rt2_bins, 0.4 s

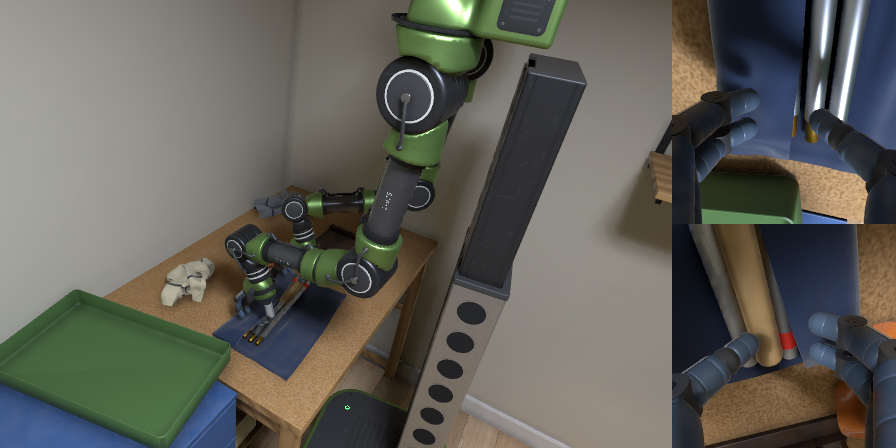R 389 -57 62, 21 -3 -98, 97 -13 21, 35, tips 0 -26 145, 12 25 146, -12 25 147. L 408 161 57, 17 -3 -99, -98 13 -17, 35, tips 0 27 145, 12 -25 146, -12 -26 146. Base. Camera -36 956 939, 25 -81 -52, -92 -37 13

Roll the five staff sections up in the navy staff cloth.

0 138 127 126 129 134 128 185 128 128 128 128 128 128 128 128 128 131 128 127 128 130 128 184 128 128 128 128 128 128 128 128 128 128 128 128
